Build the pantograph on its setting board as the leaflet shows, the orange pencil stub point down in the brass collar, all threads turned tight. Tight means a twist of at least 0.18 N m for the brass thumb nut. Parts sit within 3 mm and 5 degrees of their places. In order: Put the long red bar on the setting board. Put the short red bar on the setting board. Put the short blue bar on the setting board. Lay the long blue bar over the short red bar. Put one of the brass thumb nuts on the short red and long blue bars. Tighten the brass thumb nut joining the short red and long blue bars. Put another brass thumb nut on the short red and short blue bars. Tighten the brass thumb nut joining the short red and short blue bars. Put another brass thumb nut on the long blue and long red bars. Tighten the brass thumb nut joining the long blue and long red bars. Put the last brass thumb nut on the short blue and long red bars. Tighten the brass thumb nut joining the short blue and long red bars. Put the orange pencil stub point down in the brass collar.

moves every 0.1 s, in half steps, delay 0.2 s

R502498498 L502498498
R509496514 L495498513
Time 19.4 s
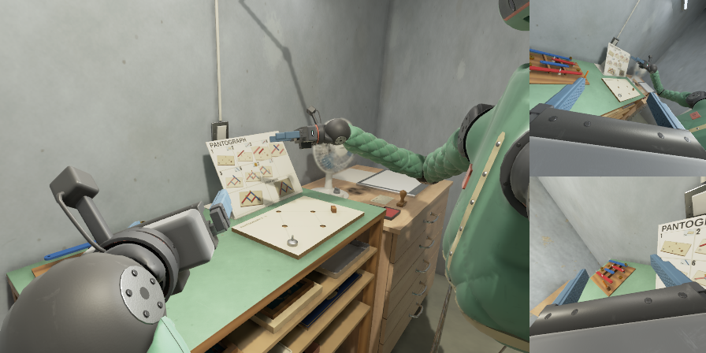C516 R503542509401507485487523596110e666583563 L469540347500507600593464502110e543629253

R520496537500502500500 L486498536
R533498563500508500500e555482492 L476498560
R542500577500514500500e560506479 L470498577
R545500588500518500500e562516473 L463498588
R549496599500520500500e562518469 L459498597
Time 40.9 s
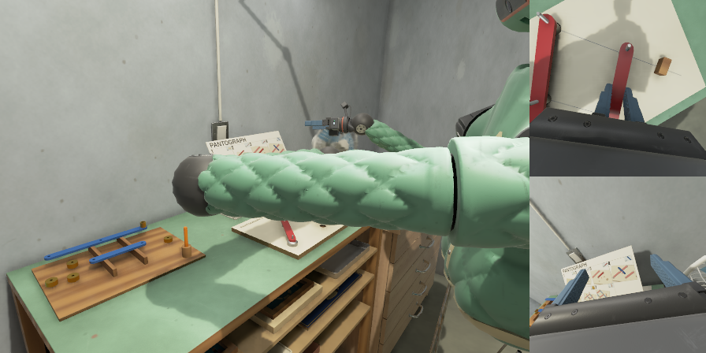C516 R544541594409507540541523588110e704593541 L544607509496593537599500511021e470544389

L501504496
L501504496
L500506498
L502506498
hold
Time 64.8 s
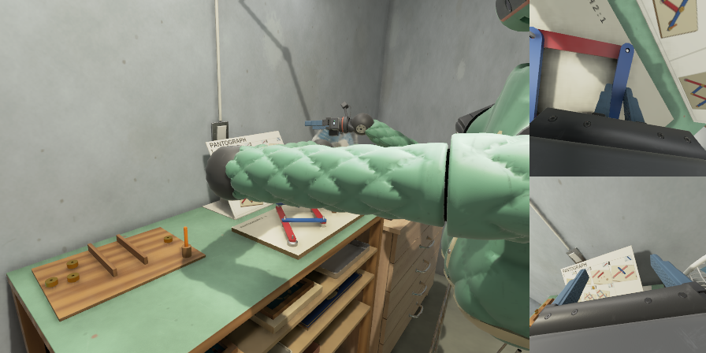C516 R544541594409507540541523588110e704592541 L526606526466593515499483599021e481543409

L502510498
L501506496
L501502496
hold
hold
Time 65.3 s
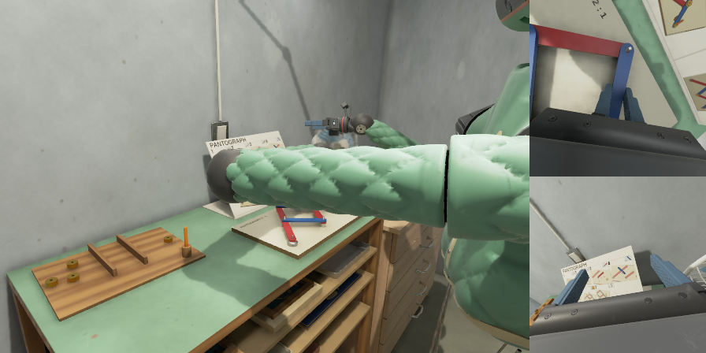C516 R544541594409507540541523588110e704592541 L526609526466593515499484599021e481545409

L502498498500500500515
hold
hold
hold
hold
L501496496
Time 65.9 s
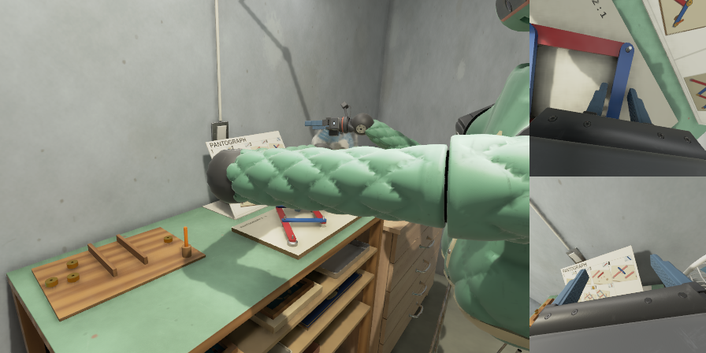C516 R544541594409507540541523588110e704592541 L526609526466593515500483599036e482545409

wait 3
L497472495500500500508
L488446491
L461434475500496498500
L430440457499490496500
L410456446498482491500
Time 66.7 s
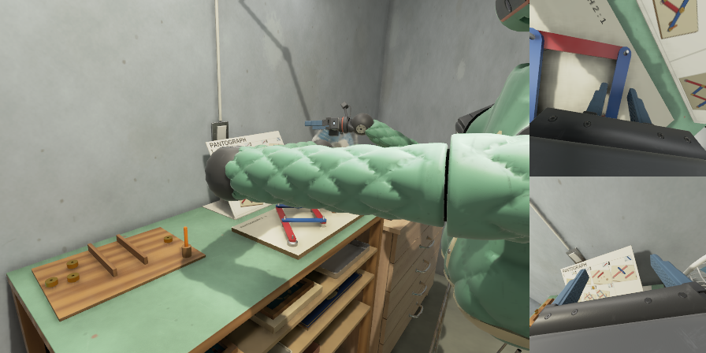C516 R544541594409507540541523588110e704592541 L525604526466593515500483599040e480542408

L400470442496474489500
L399484440496470489500
L400488442496472489500
L403490441496472489500
L401492440497470487500
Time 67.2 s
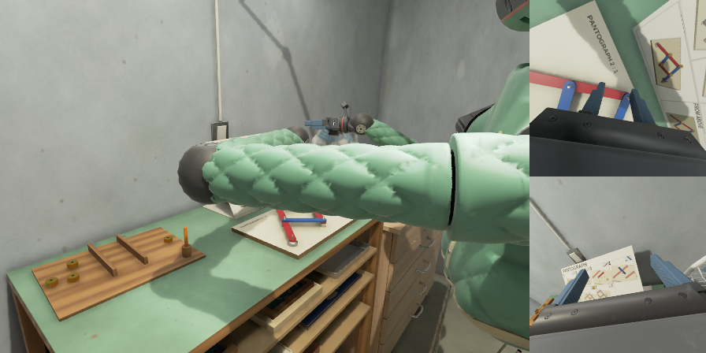C516 R544541594409507540541523588110e704592541 L503595513471595508482486597044e470539392

L399492440499470487500
L397492439501470488500
L397490439501472488500
L399490440501472488500
L400492442501472488500
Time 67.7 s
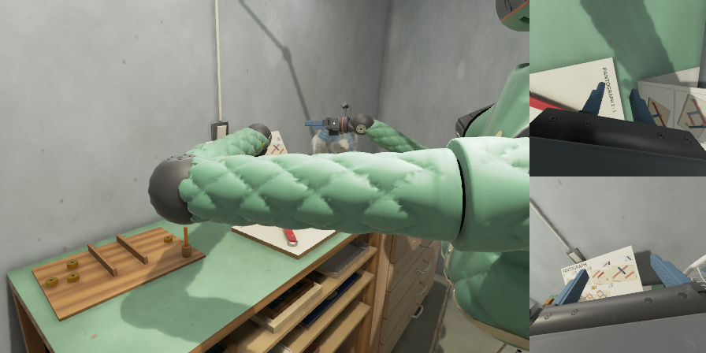C516 R544541594409507540541523588110e704592541 L477593499480598500456491590044e463542374

L402492443503472488500
L400492442503472488500
L400494442502472490500
L402496445504472491500
L402502445504474491500
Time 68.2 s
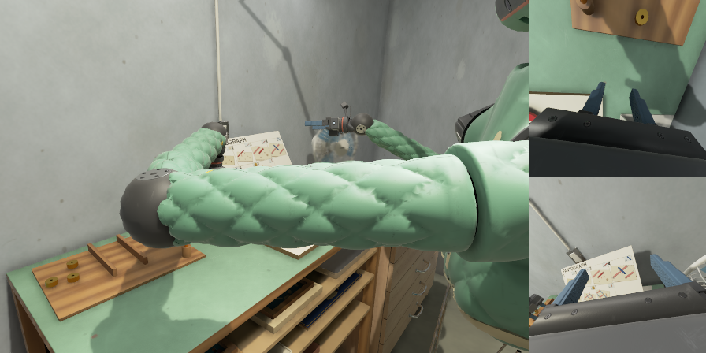C516 R544541594409507540541523588110e704592541 L453592486491600498437496577044e459544359

L405514447504480493500
L415526452503486497500
L444536467
L477536484500498500500
L497526495
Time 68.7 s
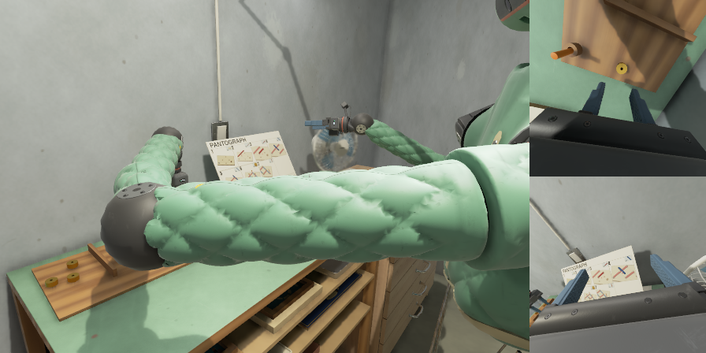C516 R544541594409507540541523588110e704592541 L426595472500600500421500561044e458546349

L502512498
hold
L502500498
hold
hold
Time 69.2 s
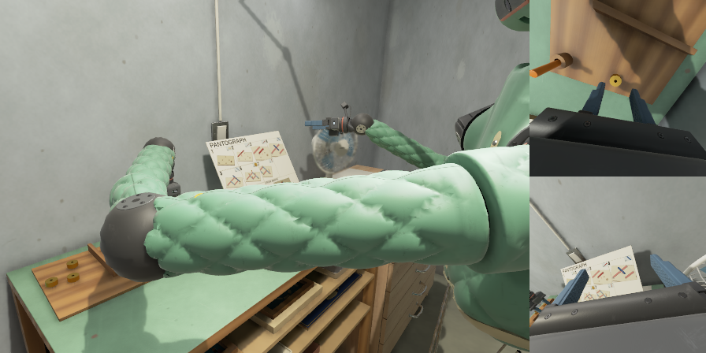C516 R545541594409507540541523588110e704592540 L423601470500600500420500560044e458549348

hold
L503514497
L505532495
L508546494
L505544495
L503538497
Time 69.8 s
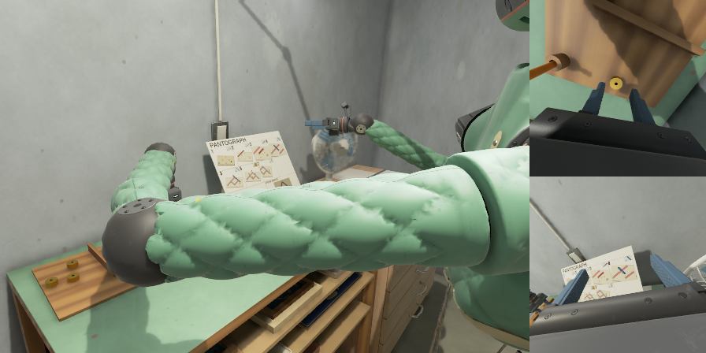C516 R544541594409507540541523588110e704592540 L423606470500600500420500560044e458551348

L503526497
L503514497
hold
L500498498
L500498498500500500460
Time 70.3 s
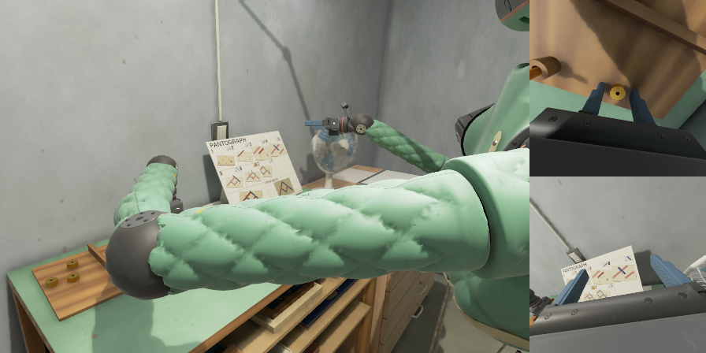C516 R544541594409507540541523588110e704592540 L424614470500600500420500560044e459555348

L500498498500500500460
L501496496502500500462
hold
hold
L502496498
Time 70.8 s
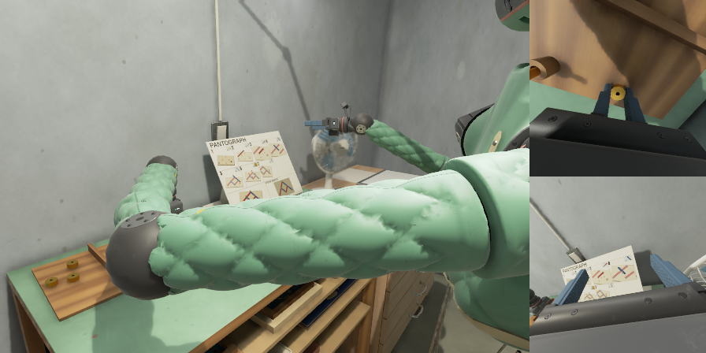C516 R544541594409507540541523588110e704592540 L424614470500600500420499560023e459555348

hold
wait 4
L502474498
L510450502
L530426511500502500500
L556426523498504500500
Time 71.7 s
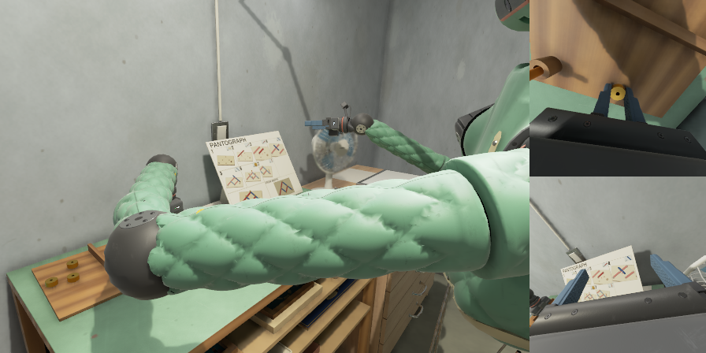C516 R544541594409507540541523588110e704592540 L424611470500600501420499560023e459555347

L576434536500506500500
L591454541500508500500
L599470543500508498500e506492546
L602480546500510498500
L602486546500510500500
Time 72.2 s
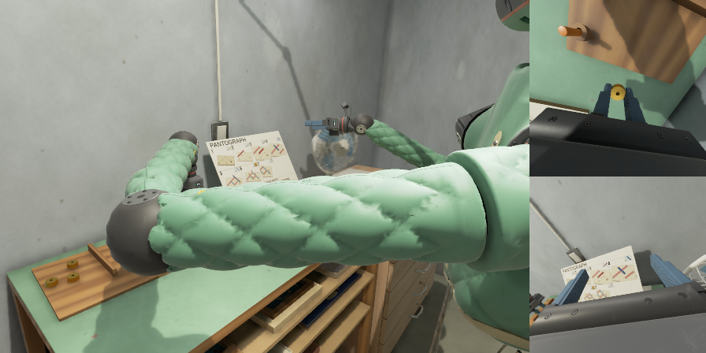C516 R545541594409507540541523588110e704592540 L440597478499600500423499564023e458549351

L598490545500508500500
L600490546500508500500
L602492546500510498500
L600492546500510498500
L600492546500508500500
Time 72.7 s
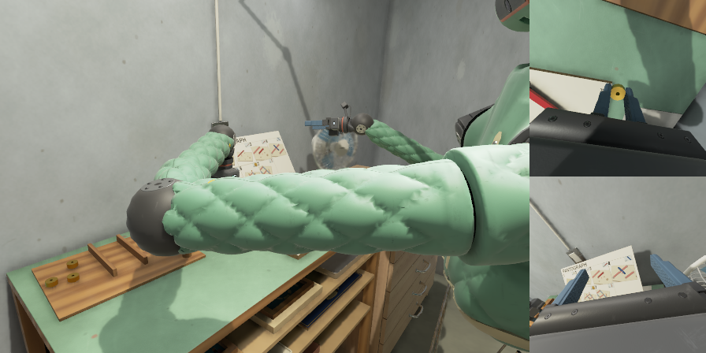C516 R544541594409507540541523588110e704592541 L466594490500600500429500570023e460548362

L601492544500508500500
L601492544500510500500
L602492546500510500500
L602490546500510500500
L602490546500508498500
